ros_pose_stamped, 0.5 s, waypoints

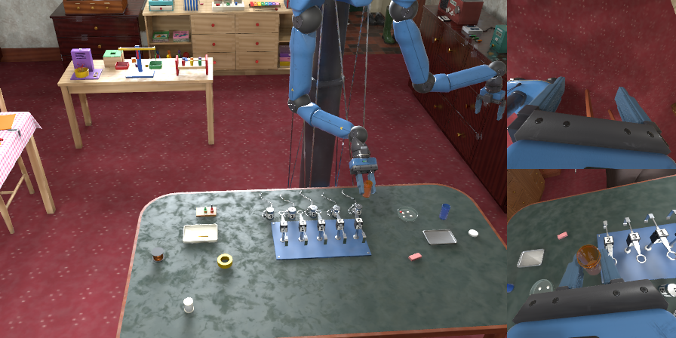R 542 -136 164, 78 -17 -60, -21 -98 0, 33. L 236 689 188, 5 12 -99, 93 36 9, 94. Base. Camera 1718 -1010 1257, -77 27 -58, 33 94 1
right_pose: {position: {x: 0.5420, y: -0.1359, z: 0.1637}, orientation: {x: 0.888, y: -0.096, z: 0.447, w: 0.047}}
right_gripper: {position: 0.0334}
left_pose: {position: {x: 0.2361, y: 0.6887, z: 0.1885}, orientation: {x: -0.562, y: -0.825, z: -0.063, w: 0.013}}
left_gripper: {position: 0.0940}
base: {forward: 0.0000, left: 0.0000, turn_left: 0.000}

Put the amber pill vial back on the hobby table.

right_pose: {position: {x: 0.5418, y: -0.1359, z: 0.1634}, orientation: {x: 0.888, y: -0.096, z: 0.447, w: 0.047}}
right_gripper: {position: 0.0236}
base: {forward: -0.0022, left: -0.0145, turn_left: -0.004}
